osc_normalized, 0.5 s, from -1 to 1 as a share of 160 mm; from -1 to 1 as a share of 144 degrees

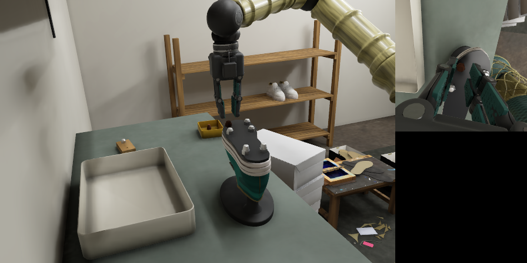R 590 -207 235, -1 -1 -100, -98 -19 1, 25. Base. Camera 581 648 517, 10 -92 -37, -99 -8 -7

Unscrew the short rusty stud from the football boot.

[0.000, 0.000, -0.156, 0.000, 0.000, 0.000, 0.55, 0.000, 0.000, 0.000]
